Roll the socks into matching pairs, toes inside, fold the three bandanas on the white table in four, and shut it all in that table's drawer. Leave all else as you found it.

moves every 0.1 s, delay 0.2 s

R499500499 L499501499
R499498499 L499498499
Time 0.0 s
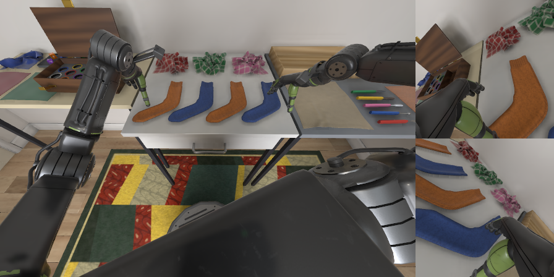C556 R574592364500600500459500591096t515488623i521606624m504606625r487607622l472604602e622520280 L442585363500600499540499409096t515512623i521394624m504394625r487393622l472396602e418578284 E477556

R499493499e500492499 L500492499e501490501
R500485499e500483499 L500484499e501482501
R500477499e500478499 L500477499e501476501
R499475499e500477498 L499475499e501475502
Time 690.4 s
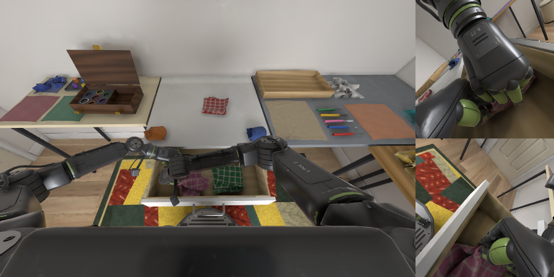C555 R465659303524596515403524503000t513539625i521551626m503550625r487547621l473549609e552593305 L465659323524597503403524500000t514460625i522449626m503449626r487453622l472451609e387586272 E500555

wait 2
Lt503482493i498510496
Lt502490496i499503498m501499499r500494500l499495501
Lt501504499i499492500m500490500r500488500l499488501
Lt501512500i499490499m500486500r500485500l500484501
Lt501515500i499485500m500487499r500485500l501485500
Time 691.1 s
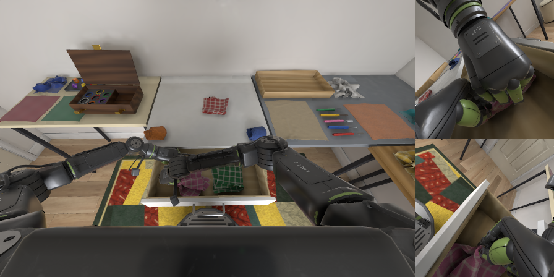C555 R465659303524596515403524503000t513539625i521551626m503550625r487547621l473549609e552593305 L465659323524597503403524500000t514459624i522448625m504448626r487450622l471448610e388587273 E500555

Lt500511501i500490500m500492500r500491500l501491499
Lr500495500l501496499
Lt500501500
hold
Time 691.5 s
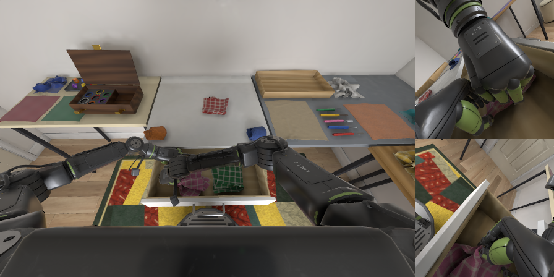C555 R465659303524596515403524503000t513539625i521551626m503550625r487547621l473549609e552593305 L465659323524597503403524500024t515473624i521433625m504434625r487434622l472432609e388587273 E500555

Li500501500
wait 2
R501499499500500501500 L500499499
R504494499500500502500 L499492498500500502500
R507489500500499503500 L498485497500500503500
R508486500500499503500e511491507 L498482497500499504500
R508485500500500503500 L498482498500499505500
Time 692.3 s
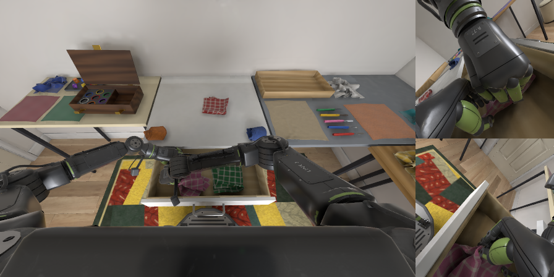C555 R466657302523596515403523503000t513539625i521551626m503550625r487547621l473549609e553593305 L465657323523597503403523500024t515473624i521434625m504433625r487433622l472431609e387585272 E500555

R509485499500500503500 L497481498500500505500
R510485500500499503500 L496481498500500504500
R510484499500499503500 L496481498500500504500
R510482499500500503500 L495481499500499505500
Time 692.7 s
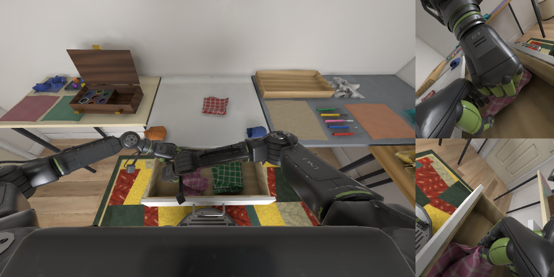C555 R469651303518597516402518502000t513539625i521551626m503550625r487547621l473549609e559590308 L463649322516599504401516499024t515473624i521434625m504433625r487433622l472431609e384579273 E500555

R510481500499502503500 L494480499499498504500
R511480501499503504500 L492479500498496502500
R512479502498505504500 L490477501497493501500
R513477503498506504500 L487477501497491500500
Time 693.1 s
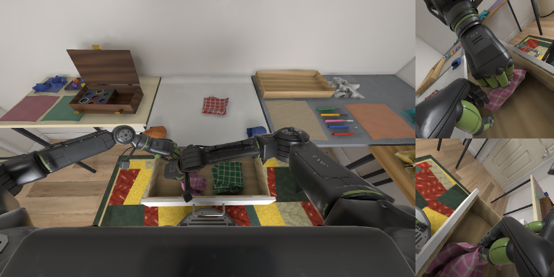C555 R473643303514598515401513502000t513539625i521551626m503549625r487547621l473549609e565587309 L460640322510599503401510498024t515473624i521434625m504433625r487433622l472431609e381574272 E500555

R514474504498507504500 L485475503497490499500e490481489
R515473506497507504500 L484475503496490499500
R515473507497507505500 L485476505496489499500
R515474508497508505500 L487477505496489499500
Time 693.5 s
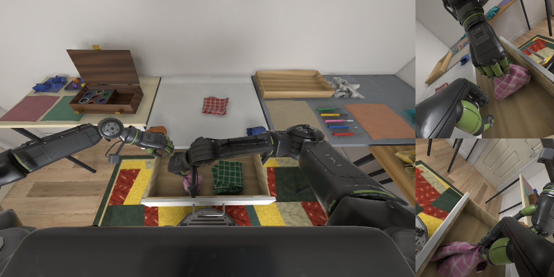C555 R478633304508599511401507510000t513539625i521551626m503549625r487547621l473549609e573584309 L454630323510600500402510485024t515473624i521434625m504433625r487433622l472431609e377568268 E500555

R516474509497509505500 L490479505496489499500
R516475511496510505500e521486499 L494481506496488499500
R517476512495512506500 L497483507495486497500
R517477513494514506500 L499485508494485494500
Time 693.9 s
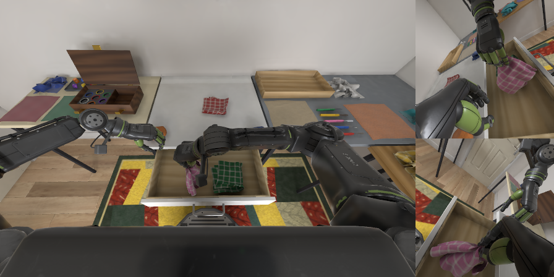C555 R484621308502600506402501522000t513539625i521551626m503549625r487547621l473549609e583580308 L448620325512599496406510468024t515473624i521434625m504433625r487433622l472431609e374563263 E500555

R517478515494515506500 L499486509494485493500
R517478517493515507500 L499486510494485494500
R518479519493515507500 L500487511494485494500
R518481521493516507500 L500489511494484493500
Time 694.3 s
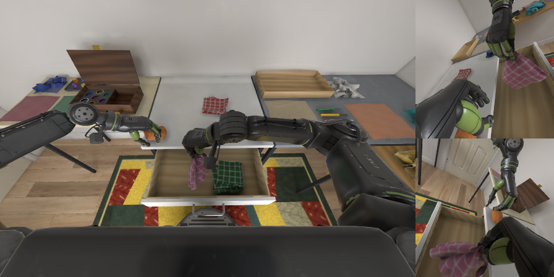C555 R490610314494600498409495541000t513539625i521551626m503549625r487547621l473549609e592576306 L447613329520598491416513448024t515473624i521434625m504433625r487433622l472431609e373560262 E500555

R517482522493516507500 L500490511494484493500
R517484521494515507500 L499492511494485494500
R516486521494514506500 L499495511494486494500
R516488521494514506500 L500497510495486494500
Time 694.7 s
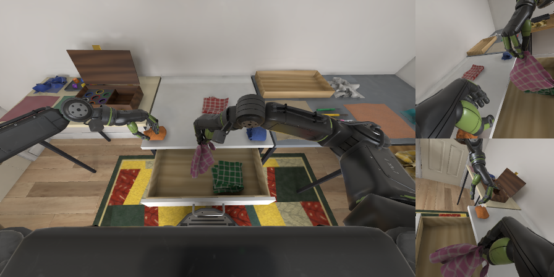C555 R497601323482598490422492562000t513539625i521551626m503549625r487547621l473549609e600574302 L447608334532594488432514429024t515473624i521434625m504433625r487433622l472431609e373559261 E500555

R516490521495514507500 L500499509495486493500
R516492520497514508500 L501500508496487493500
R514493519498513508500 L503501508498489493500
R514493519498512509500 L506501508498490493500
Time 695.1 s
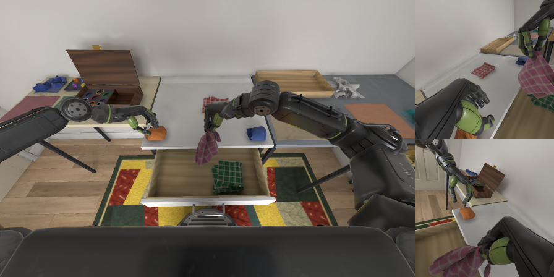C555 R503596332470594487438491578000t513539625i521551626m503549625r487547621l473549609e605573299 L447606339543589488450513415024t515473624i521434625m504433625r487433622l472431609e373559261 E500555

R513494519498512508500 L508501508498490493500
R513495519498511508500 L509501507498490493500
R512496518499510507500 L510501506499491494500
R511497517499510507500 L510501506499491494500e501499504
